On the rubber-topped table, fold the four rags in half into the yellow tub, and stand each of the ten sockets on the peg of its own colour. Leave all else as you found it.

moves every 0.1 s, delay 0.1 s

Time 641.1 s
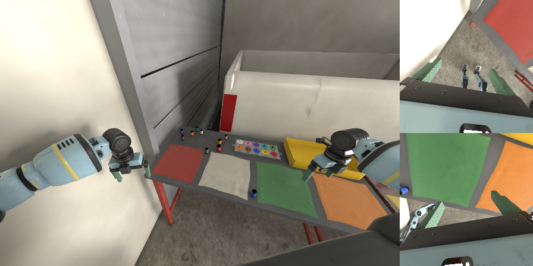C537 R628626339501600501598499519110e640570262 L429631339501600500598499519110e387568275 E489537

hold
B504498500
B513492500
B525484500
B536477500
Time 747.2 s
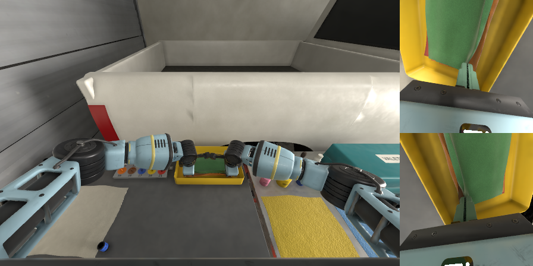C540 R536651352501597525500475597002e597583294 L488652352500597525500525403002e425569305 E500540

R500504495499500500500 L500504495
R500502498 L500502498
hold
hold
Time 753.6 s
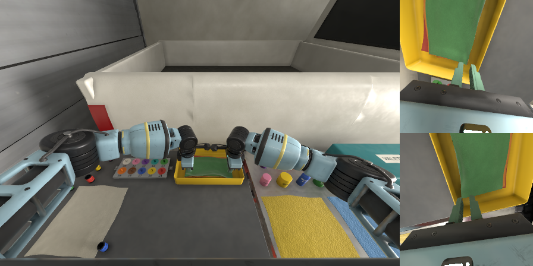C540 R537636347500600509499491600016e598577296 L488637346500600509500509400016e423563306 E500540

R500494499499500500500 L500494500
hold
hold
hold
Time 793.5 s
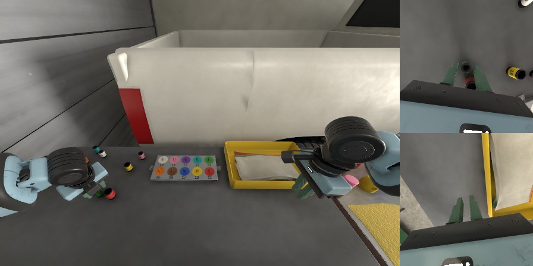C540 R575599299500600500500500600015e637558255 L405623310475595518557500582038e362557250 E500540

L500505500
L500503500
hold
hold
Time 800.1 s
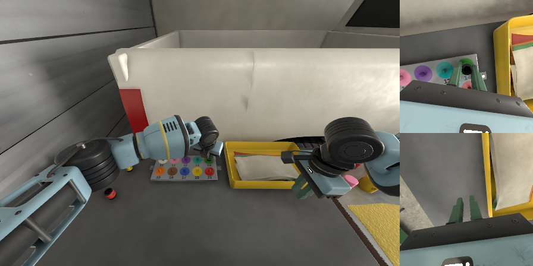C540 R575600299500600500500500600015e637558255 L511623351512595528593500462022e438564298 E500540

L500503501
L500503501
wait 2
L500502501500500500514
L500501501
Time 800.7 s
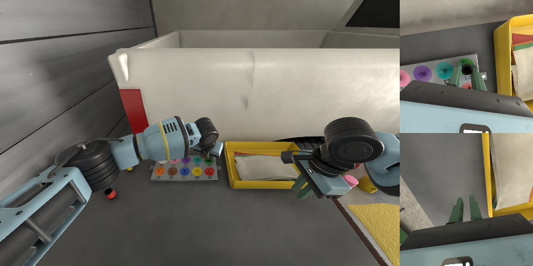C540 R575600299500600500500500600015e637558255 L511623351512595528593500462022e438564298 E500540

L500500501
hold
hold
hold
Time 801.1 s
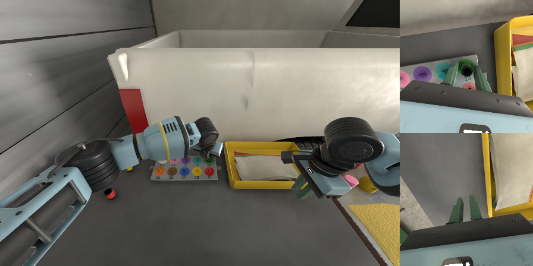C540 R575600299500600500500500600015e637558255 L511623351512595528593500462036e438564298 E500540

hold
L500496500
L500491500
L500484500e498490502
L498479500500499500500e496486503
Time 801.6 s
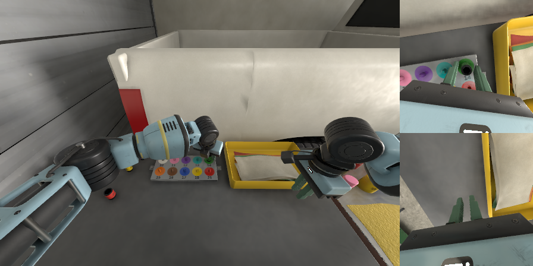C540 R575600299500600500500500600015e637558255 L511621351512595528593500462036e438563298 E500540

L490476500500498500500e491486503
L481479500500497500500e482489501
L467487503500495500500e470494498
L455497503500493500500e463499496
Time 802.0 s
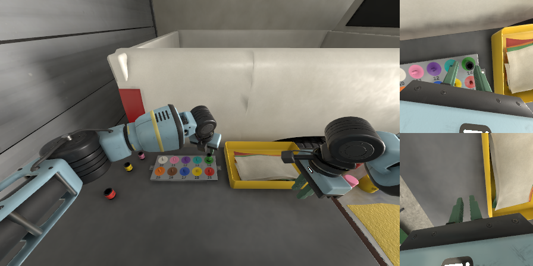C540 R575599299500600500500500600015e637558255 L507611351511595529594500465036e433558299 E500540

L450499503500492500500e460500494
L450500503500491500500e461499492
L450500503500491500500
L450499504500492500500
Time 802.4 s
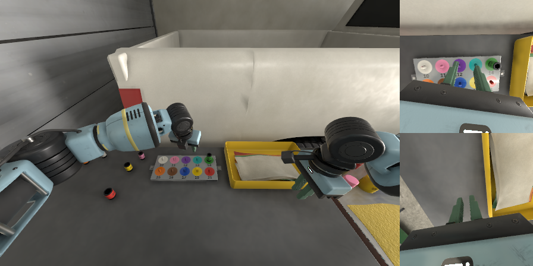C540 R575599299500600500500500600015e637558255 L486610352508595530597500476036e416557296 E500540

L450500503499492500500
L451501503499492500500
L452503503500492500500e470498485
L453504503500493501500e473498485
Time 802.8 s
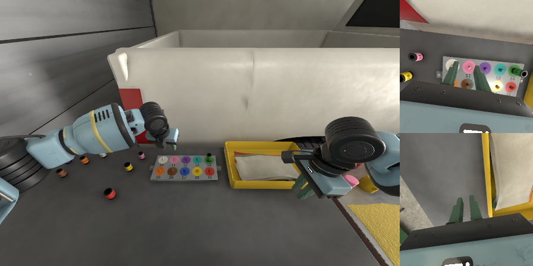C540 R575599299500600500500500600015e637558255 L464610354504595530599499489036e401558290 E500540

L455506502500494501500e475499485
L457509502500494500500
L459508503500494500500
L463508502500495500500
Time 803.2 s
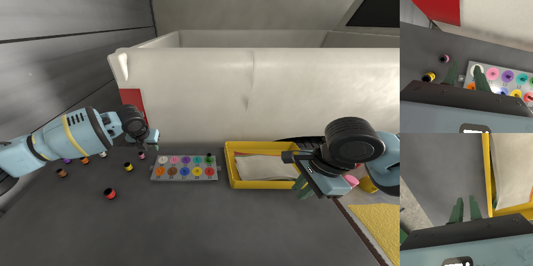C540 R575599299500600500500500600015e637558255 L444613355501595531600500499036e389557283 E500540

L474507501500497500500
L484504501500498500500
L492501501
hold
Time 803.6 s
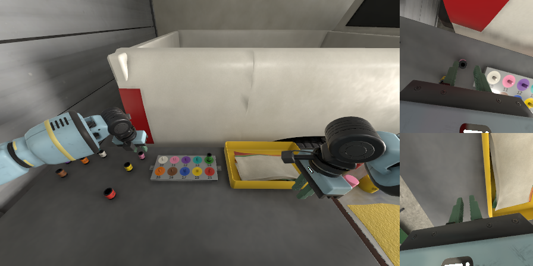C540 R575599299500600500500500600015e637558255 L432616355499595531600499504036e384558279 E500540

hold
hold
L500504501
L499509502
L498514502
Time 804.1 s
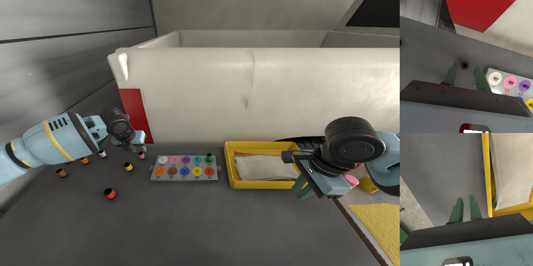C540 R575599299500600500500500600015e637558255 L431616355499595531600499504036e384559279 E500540

L497518502
L498518501e502503501
L500516500e502503501
L500512500
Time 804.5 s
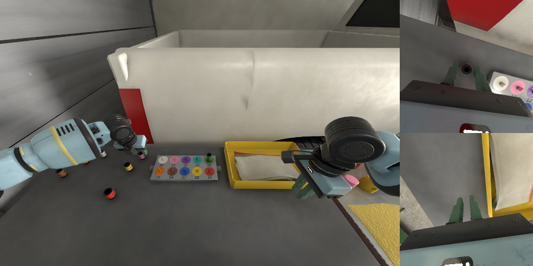C540 R575599299500600500500500600015e637558255 L430624356499595531600500504036e384561279 E500540

L500509500
L499504500
L500501500
L500500500
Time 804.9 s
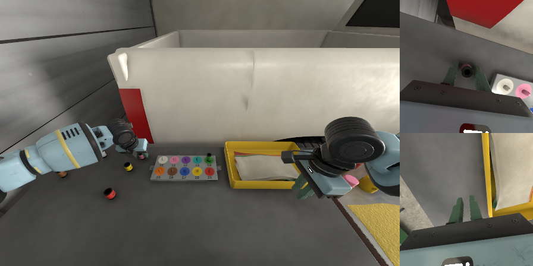C540 R575599299500600500500500600015e637558255 L430627356499595531600500504036e385563279 E500540

hold
L500500500500500500492
hold
L500500500500500500492
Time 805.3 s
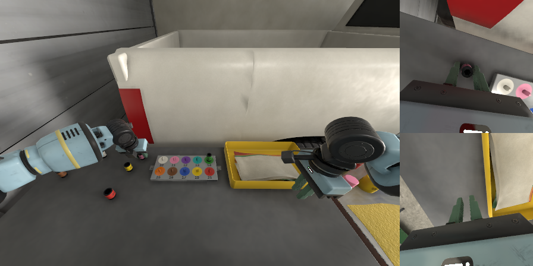C540 R575599299500600500500500600015e637558255 L430627356499595531600500504028e385563279 E500540

hold
L500500500500500500492
hold
hold
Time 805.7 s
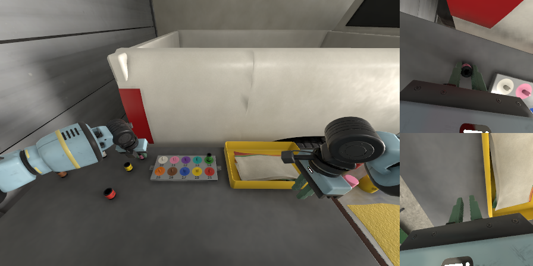C540 R575599299500600500500500600015e637558255 L430627356499595531600499504022e385563279 E500540

hold
L500495500
L500490500
L500480500
L501473500
L511472499500502500500
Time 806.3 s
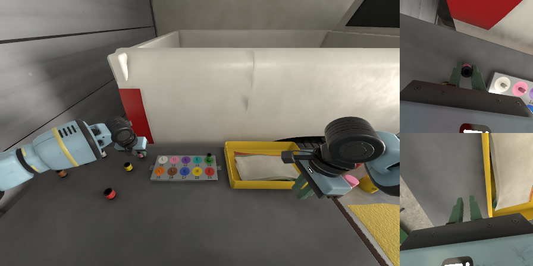C540 R575599299500600500500500600015e637558255 L430623356499595531600500504022e384561279 E500540

L524475497500504500500
L538483495500506500500e515493513
L549492494500507500500e522495517
L553498494500508500500
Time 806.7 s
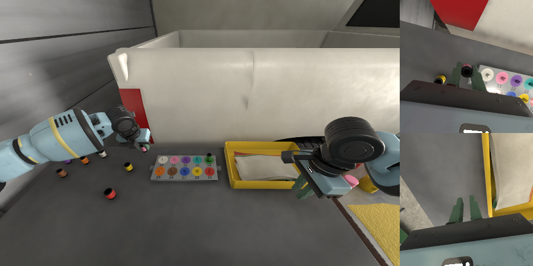C540 R575599299500600500500500600015e637558255 L437613356501595531600499500022e387557282 E500540

L552501494500509500500
L547506495500508500500
L540510496500505500500
L528510496500503500500
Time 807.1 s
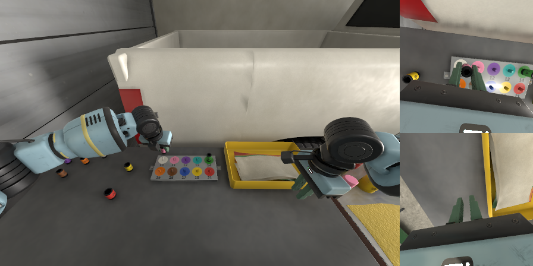C540 R575600299500600500500500600015e637558255 L463613353505595531599500486022e399559289 E500540

L516507497500502500500
L507503499
hold
hold
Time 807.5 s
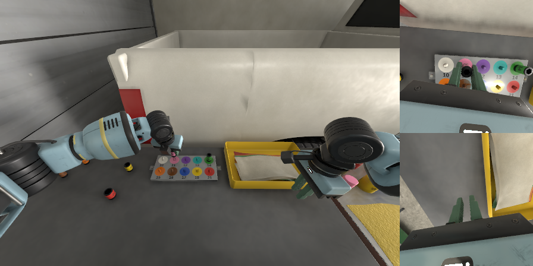C540 R575600299500600500500500600015e637558255 L471617352505595530599500483022e405561292 E500540

hold
hold
L500502500e500497501
L500505500
L499507500
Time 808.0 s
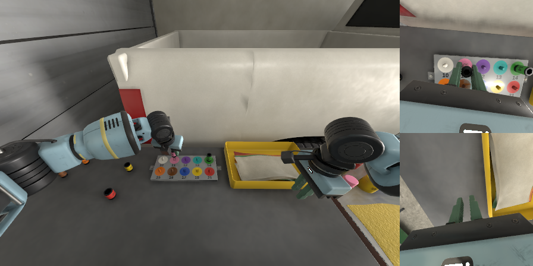C540 R575600299500600500500500600015e637558255 L471617351505595530599500483022e405560292 E500540

L499509499
L499509499
L500508500
L500507500
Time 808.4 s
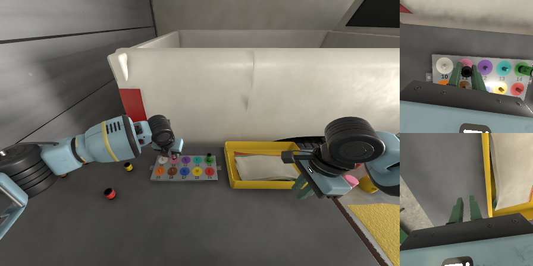C540 R575599299500600500500500600015e637558255 L471620351505595530599500483022e405562291 E500540

L500507500
L500505500
L501503500
hold
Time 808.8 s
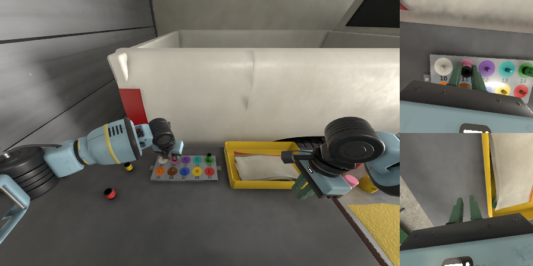C540 R575599299500600500500500600015e637558255 L471624351505595530599500483022e405564291 E500540

L500500500
hold
hold
L500500500500500500514
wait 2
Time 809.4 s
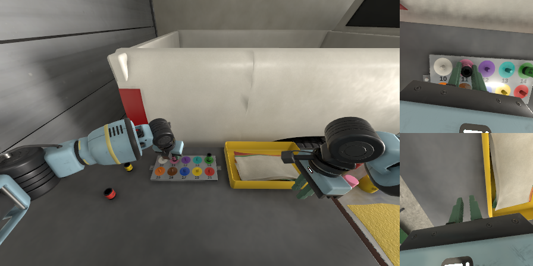C540 R575599299500600500500500600015e637558255 L471624351505595530599500483023e405564291 E500540

hold
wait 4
L500496500
L500491500
L500482500
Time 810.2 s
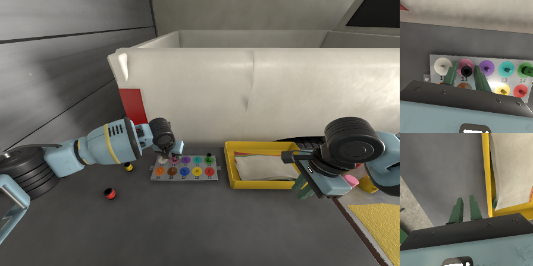C540 R575599299500600500500500600015e637558255 L471623351505595530599500483036e405563291 E500540

L497476500
L486477501500498500500
L474481502500495500500e483488494
L460489504500492500500e476490489
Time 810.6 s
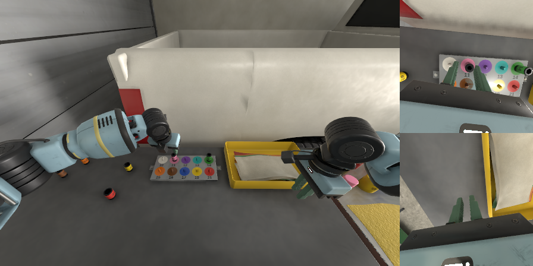C540 R575599299500600500500500600015e637558255 L467613352505595531599500485036e402560291 E500540

L450496504500491500500e472495485
L446500505500490500500e471498482
L446500505500490500500e473497482
L447499505500490500500
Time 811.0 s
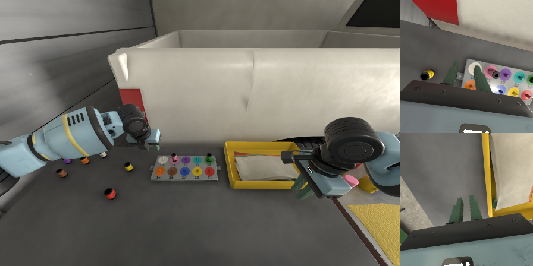C540 R575600299500600500500500600015e637558255 L445612354500595531600500500036e391557285 E500540

L447500504499490500500
L446500504499490500500
L446501505500490500500
L448502504500490500500
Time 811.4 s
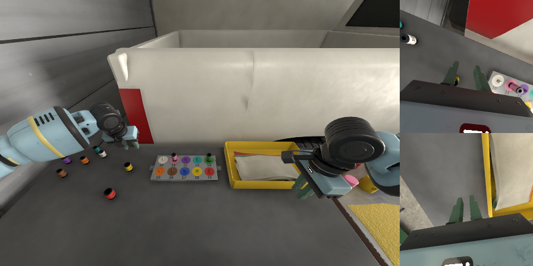C540 R575599299500600500500500600015e637558255 L424611355497595530599499513036e381556277 E500540

L450504504500491500500e487497487
L452505505500492500500e489495488
L453506504500493500500
L456507503500494501500
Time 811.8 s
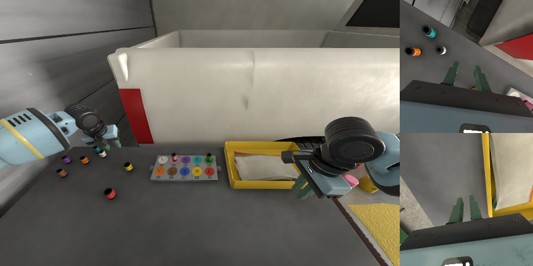C540 R575599299500600500500500600015e637558255 L399613358492595529596499528036e375555271 E500540

L461508503500494501500
L471506503500496500500
L482503502500497500500
L492501501
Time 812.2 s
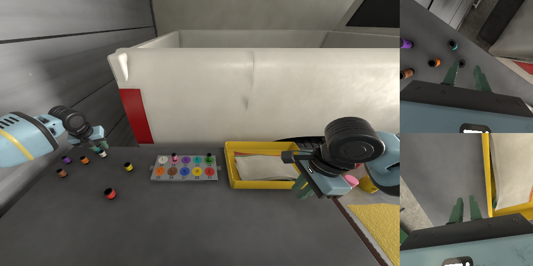C540 R575599299500600500500500600015e637558255 L384616359490595528594500535036e373556268 E500540

hold
L500500500
hold
L500501500
L499504500
L498508500
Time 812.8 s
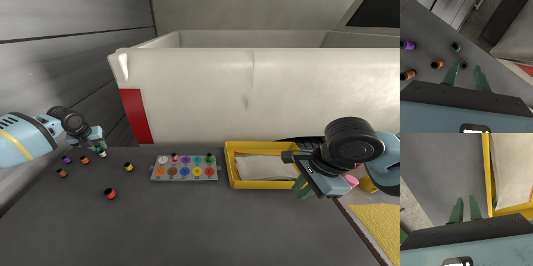C540 R575599299500600500500500600015e637558255 L383616359489595529593500536036e373556268 E500540

L497514501
L497518501
L498518500
L499516500
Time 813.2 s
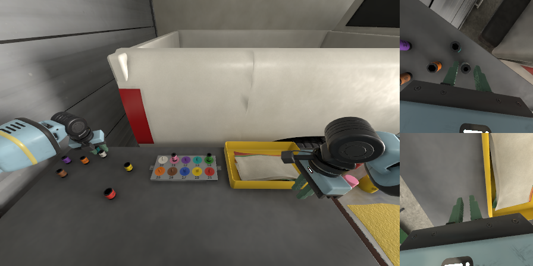C540 R575599299500600500500500600015e637558255 L382623359489595528593500536036e374559269 E500540

L500512500
L500509500
hold
hold
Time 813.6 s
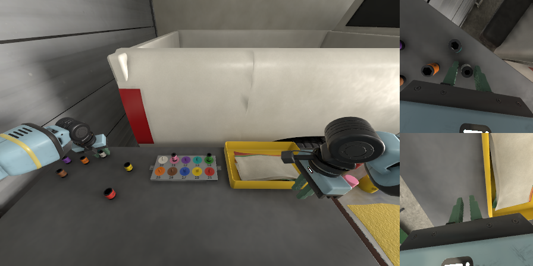C540 R575599299500600500500500600015e637558255 L381628359489595528593500536036e374561269 E500540

hold
L500500500500500500492
hold
L500500500500500500492
L500500500500500500492
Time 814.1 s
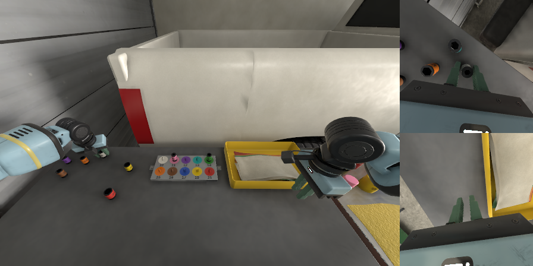C540 R575599299500600500500500600015e637558255 L381628359489595529593500536028e374561269 E500540

L500500500500500500492
hold
hold
L500500500500500500492
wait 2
L500495500
L500489500
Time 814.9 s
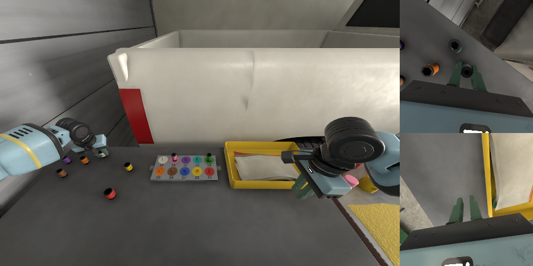C540 R575599299500600500500500600015e637558255 L381628359489595529593500536022e374561269 E500540

L500479500
L501471500e496486498
L503467499e496483498
L509467499500501500500
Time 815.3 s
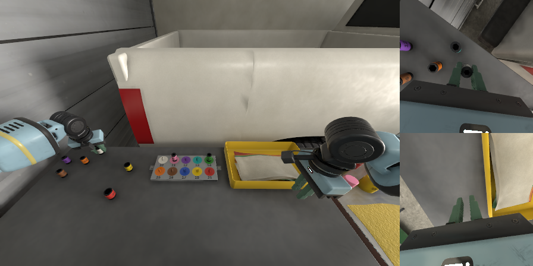C540 R575599299500600500500500600015e637558255 L382621359489595529593500536022e373558268 E500540

L526477498500505500500
L543488496500508500500
L552495495500510500500
L554498495500510500500
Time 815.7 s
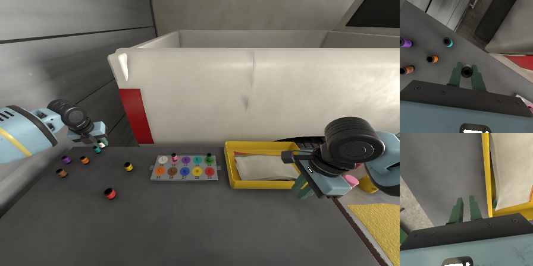C540 R575599299500600500500500600015e637558255 L393609358491595530596500530022e373554269 E500540

L554500494500509500500e510500511
L554500495500509500500e513499514
L554500495500510500500e515502515
L554500494500510500500e517502516
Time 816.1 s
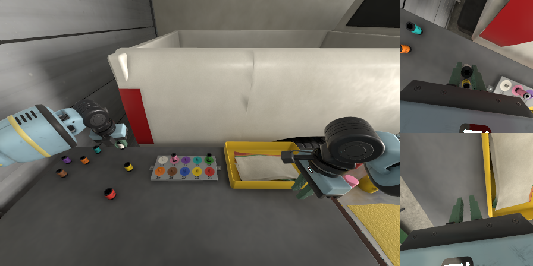C540 R575599299500600500500500600015e637558255 L413609356495595531599500517022e378555274 E500540

L554500494500510500500e519501517
L554499495500510499500e521500518
L554501495499510499500
L551502495500510500500
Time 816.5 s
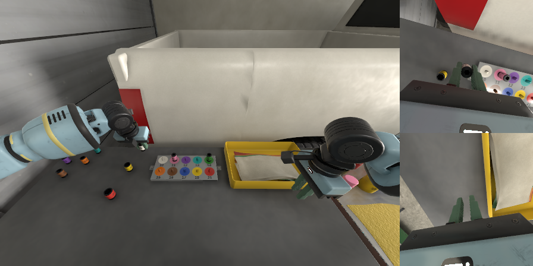C540 R575600299500600500500500600015e637558255 L440609353500595531600500500022e386555282 E500540

L537509496500507500500
L520515497
L507515499
L502510500
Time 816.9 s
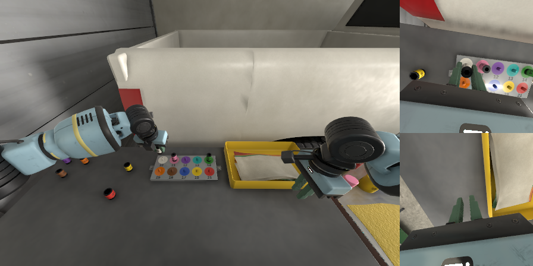C540 R575599299500600500500500600015e637558255 L457612351503595530599500490022e395558287 E500540

L500505500
hold
hold
hold
hold
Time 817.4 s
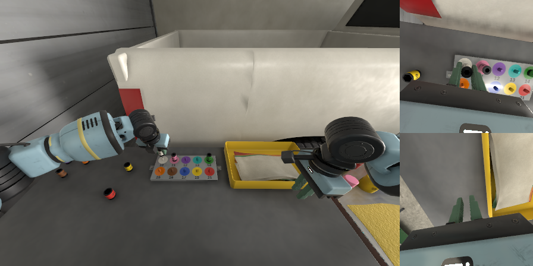C540 R575599299500600500500500600015e637558255 L457615351504595530599499490022e395559287 E500540

hold
L500501500
L500504500
L500507500
L500508500
L500509500
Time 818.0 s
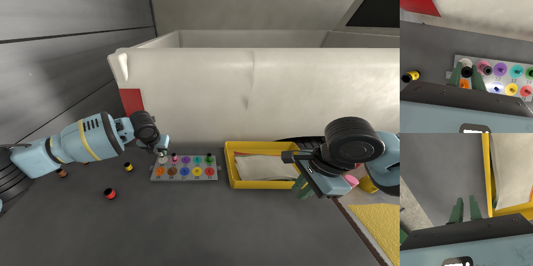C540 R575599299500600500500500600015e637558255 L457617351504595530599499490022e395560287 E500540

L500509500
L500508500
L500507500
L500507500
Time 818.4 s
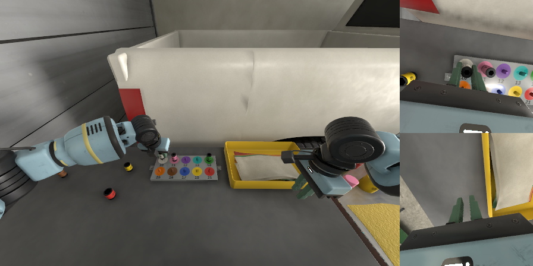C540 R575599299500600500500500600015e637558255 L457620351504595530599499490022e396562287 E500540

L500506500
L500505500
L500503500
hold
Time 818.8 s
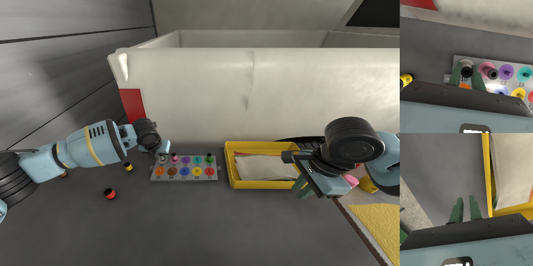C540 R575599299500600500500500600015e637558255 L457623351504595530599499490022e396564287 E500540

L500500500
hold
hold
L500500500500500500514
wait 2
